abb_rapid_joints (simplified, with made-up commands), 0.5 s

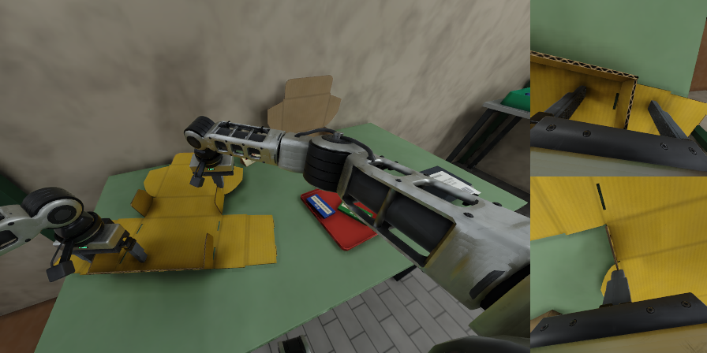R joints 79 -4 -84 52 65 -84 66, 559 38 857, 21 -4 -98, 17 99 0, 0. L joints 57 65 -73 107 73 -80 31, 400 311 795, 1 0 -100, 16 99 0, 110. Torso joints 373. Base. Head -12 41. Camera 120 -19 1254, 74 -15 -66, -21 -98 0
T_ROB_R: MoveAbsJ [78.7,-4.4,-83.6,52.1,65.2,-83.9,66.4], v10, fine, tool0;
T_ROB_R: g_MoveTo 0.0;
T_ROB_L: MoveAbsJ [56.9,65.0,-73.3,106.6,73.0,-80.5,31.5], v10, fine, tool0;
T_ROB_L: g_MoveTo 109.8;
Set_torso [372.9];
Set_base [0.0,0.0,0.0];
Set_head [-11.9,41.3];

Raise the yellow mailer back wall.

T_ROB_R: MoveAbsJ [80.5,-0.1,-84.2,68.9,67.5,-89.9,77.8], v150, fine, tool0;
T_ROB_L: MoveAbsJ [55.8,64.2,-74.2,105.0,72.3,-79.0,31.0], v20, fine, tool0;
T_ROB_L: g_MoveTo 110.0;
Set_torso [369.8];
Set_base [-0.2,0.1,0.0];
Set_head [-12.1,41.3];
